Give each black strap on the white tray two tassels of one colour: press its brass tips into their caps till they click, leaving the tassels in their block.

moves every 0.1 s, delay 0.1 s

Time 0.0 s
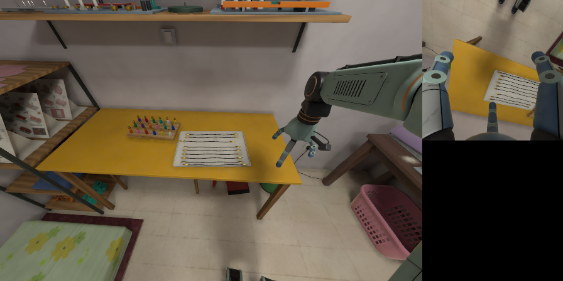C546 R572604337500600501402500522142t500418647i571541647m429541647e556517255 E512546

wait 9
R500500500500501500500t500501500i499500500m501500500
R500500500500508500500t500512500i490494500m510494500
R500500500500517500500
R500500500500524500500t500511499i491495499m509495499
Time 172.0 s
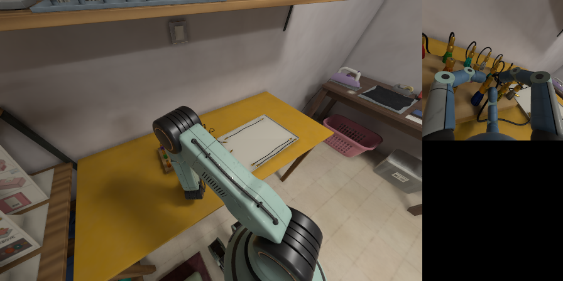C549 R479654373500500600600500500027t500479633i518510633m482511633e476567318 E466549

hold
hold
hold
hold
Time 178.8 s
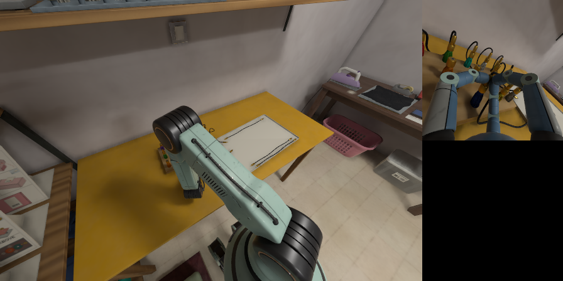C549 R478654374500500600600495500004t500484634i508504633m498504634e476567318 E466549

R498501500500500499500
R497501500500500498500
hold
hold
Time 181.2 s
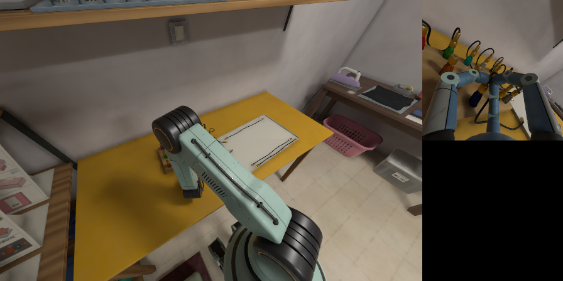C549 R477654374500500600599484500004t500485635i508504633m498504634e476567317 E466549

R500501500500500499500
R500501501
hold
hold
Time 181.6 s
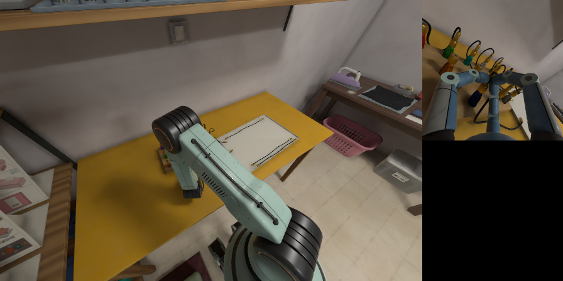C549 R477653374500500600599483500003t500484635i508504633m498504634e476567317 E466549

hold
hold
hold
hold
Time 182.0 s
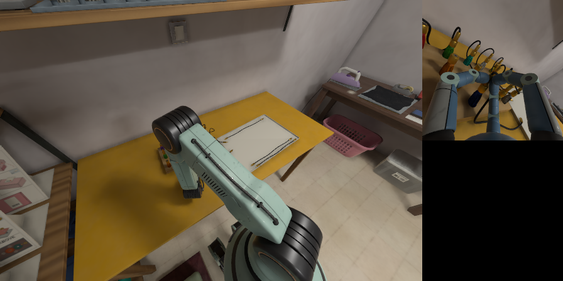C549 R477653374500500600599483500003t500484635i508504633m498504634e476567317 E466549

hold
hold
hold
hold
hold
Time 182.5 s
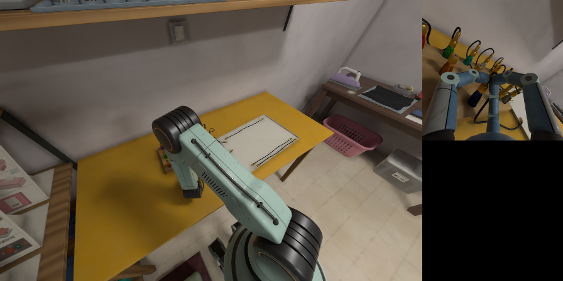C549 R477653374500500600598483500003t500484635i508504633m498504634e476567317 E466549

hold
hold
hold
hold
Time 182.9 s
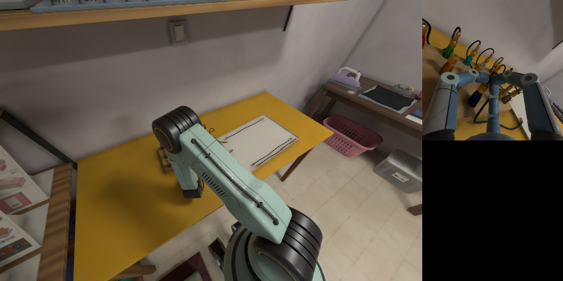C549 R477653374500500600598483500003t500484635i508504633m498504634e476567317 E466549

hold
hold
hold
hold
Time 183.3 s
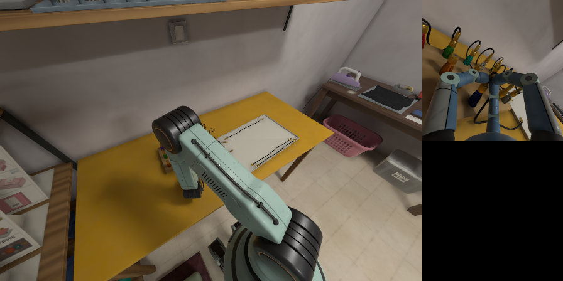C549 R477653374500500600598483500003t500484635i508504633m498504634e476567317 E466549

hold
hold
hold
hold
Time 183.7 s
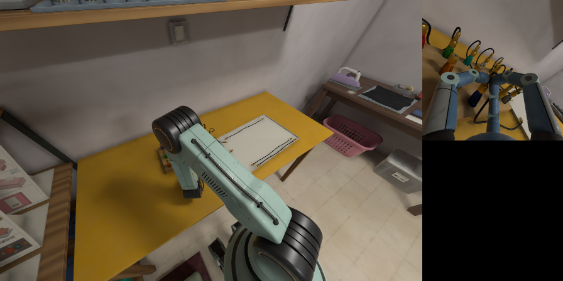C549 R477653374500500600598483500003t500484635i508504633m498504634e476567317 E466549

hold
R499501500500500499500
R498501500500500498500
R498500501500500497500
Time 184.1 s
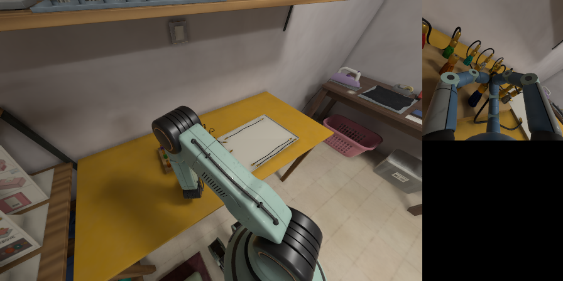C549 R477653374500500600598482500003t500484635i508504633m498504634e475567317 E466549

R498500501500500497500
R499500501500500498500
hold
hold
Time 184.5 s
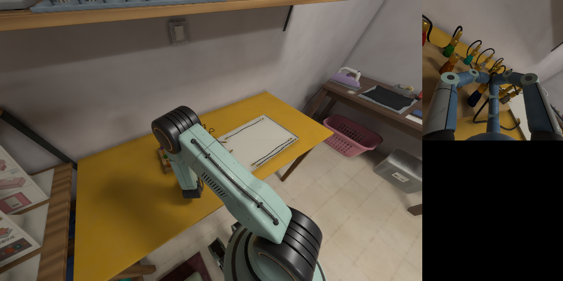C549 R477653374500500600598479500003t500484635i508504633m498504634e475567317 E466549

hold
hold
hold
R499499501500500498500
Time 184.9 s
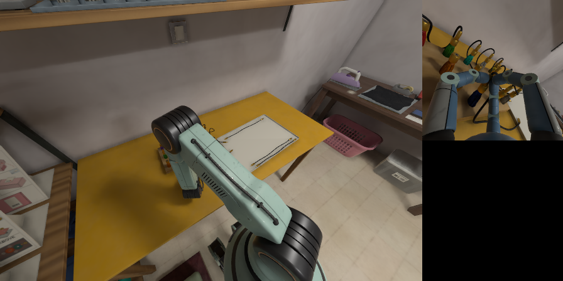C549 R477653374500500600598479500003t500484635i508504633m498504633e475567317 E466549

R498499501500500496500
R498499501500500496500
R498499501501500496500
R499499500t500516487m524487474
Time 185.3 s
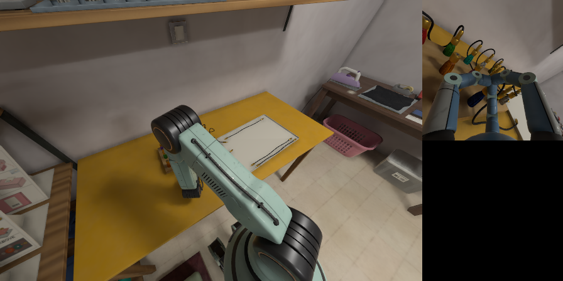C549 R476653374500500600596474500000t500491631i507500632m497500632e476566317 E466549

R500500500500500499500
R500500500
Rm522489475
Ri474490475
Rt500515488i476489477m521489477
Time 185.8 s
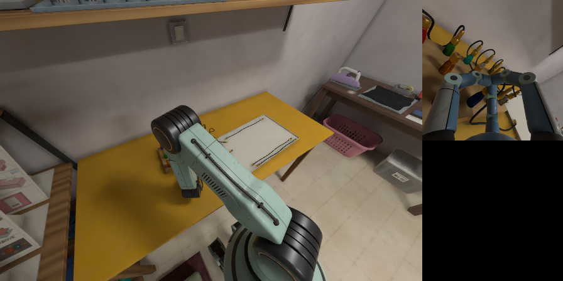C549 R476653374500501600596473500000t500491631i507500632m497500632e476566316 E466549

R500499498t500507493i486495486m511495486
R501499496500500502500t500494500i503504497m494504497
R502500497500500506500t500487503i513510501m484510501
R504501498500500510500t500487503m484509502
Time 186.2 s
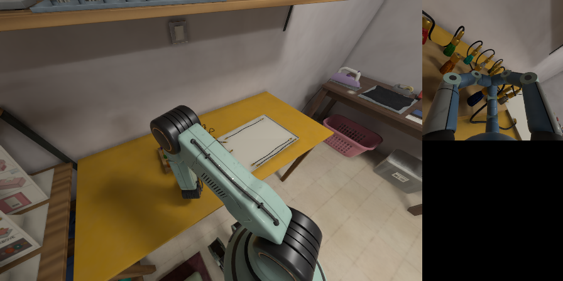C549 R476653373500500600597477500006t500486631i510503630m492504630e475566316 E466549

R505502499500500512500t500492502i510508503
R505502499500500512500m495503501
R504501498500500512500
R503501498500500511500
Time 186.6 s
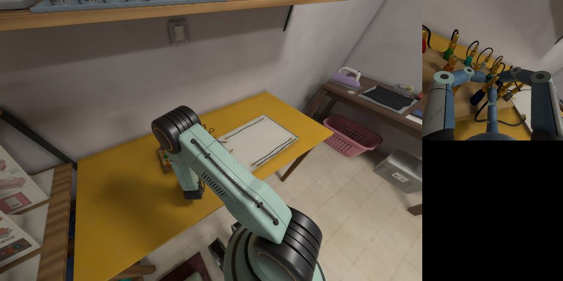C549 R478653372499500600600495501028t500478633i519511633m481510633e475567317 E466549

R502501499t500501500i499500500
Rm501500500
hold
hold
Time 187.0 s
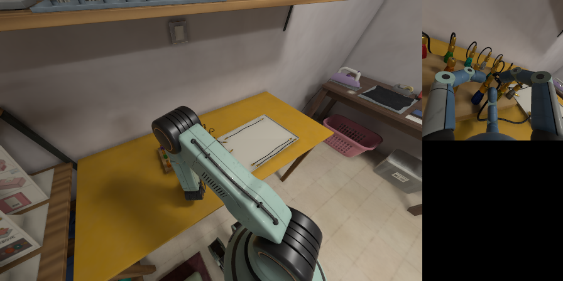C549 R479654372499500600600500501027t500479633i519511633m481510633e475567317 E466549

hold
hold
hold
hold
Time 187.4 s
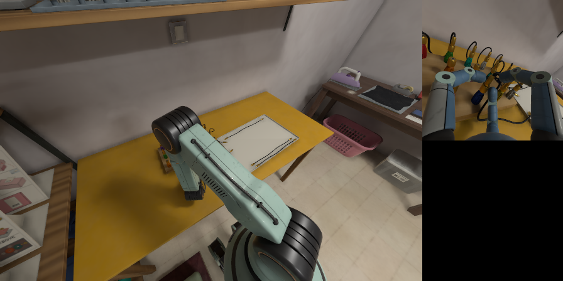C549 R479654372499500600600500501027t500479633i519511633m482510633e475567317 E466549

hold
hold
hold
hold
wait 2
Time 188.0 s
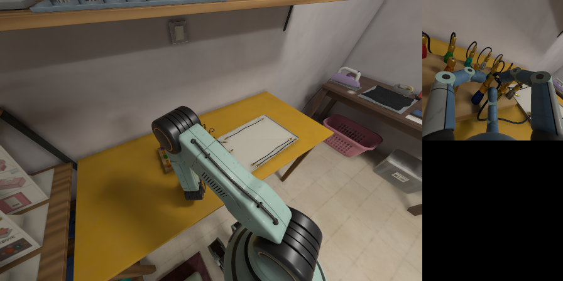C549 R479654372499500600600500501027t500479633i519511633m482510633e475567317 E466549

hold
hold
hold
hold
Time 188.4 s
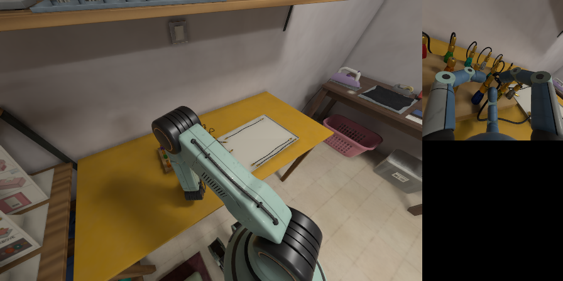C549 R479654372499500600600500501027t500479633i519511633m482510633e475567317 E466549

hold
hold
hold
hold
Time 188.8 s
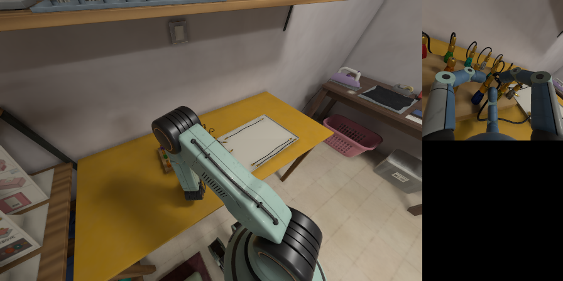C549 R479654372499500600600500501027t500479633i519511633m482510633e475567317 E466549

hold
hold
hold
hold
hold
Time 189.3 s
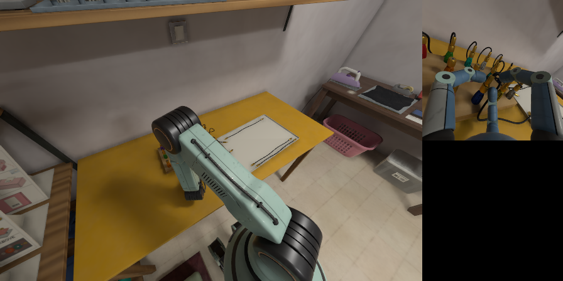C549 R479654372499500600600500501027t500479633i519511633m482510633e475567317 E466549

hold
hold
hold
hold
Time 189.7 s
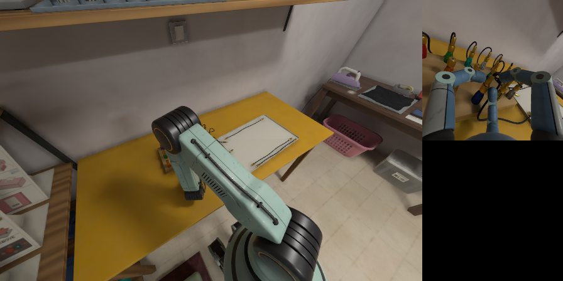C549 R479654372499500600600500501027t500479633i519511633m482510633e475567317 E466549

hold
hold
hold
hold
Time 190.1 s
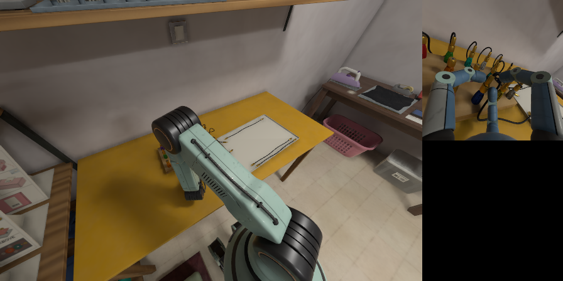C549 R479654372499500600600500501027t500479633i519511633m482510633e475567317 E466549

hold
hold
R500498499
R500489493
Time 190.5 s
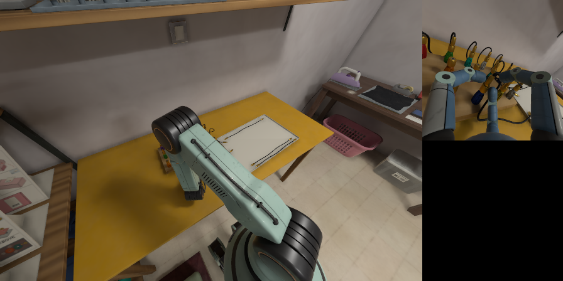C549 R479653372499500600600500501027t500479633i519511633m482510633e475567317 E466549

R500478487499500501500
R500469488494499505500
R500466494488498509500
R500471501479497516500
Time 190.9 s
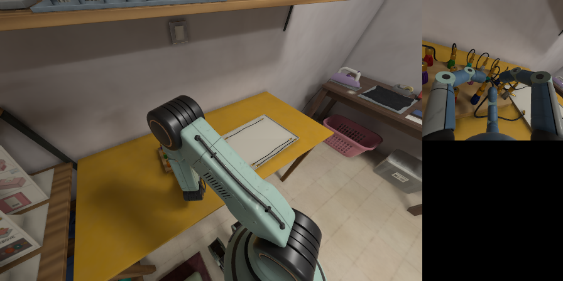C549 R479643368498507600600505502027t500479633i519511633m482510633e478556312 E466549

R499479505473497521500
R499484506471497520500
R499487506471497518500
R501491504472497514500
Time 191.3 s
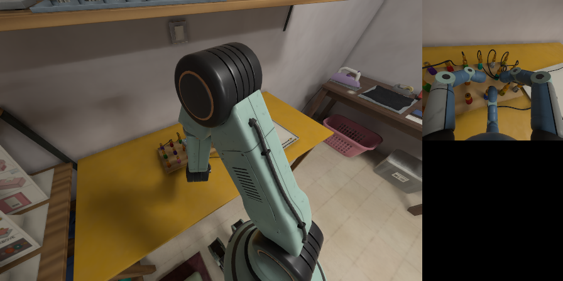C549 R478635370485545588593537497026t500479633i518511633m482510633e506523298 E466549

R502494502472497511500
R501500503472497507500
R499504506472496503500
R499507506473495498500
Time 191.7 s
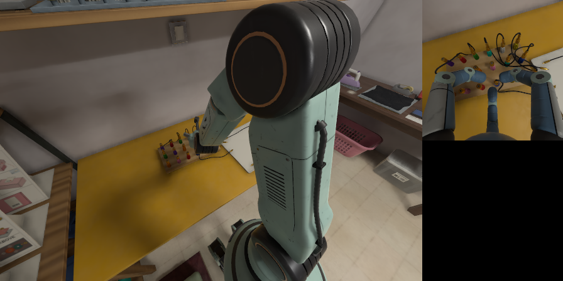C549 R477635371474574562588544484026t500479633i518511633m482510633e519516292 E466549

R499508505474495495500
R499508504474495492500
R500509503475496489500
R500511503477496486500
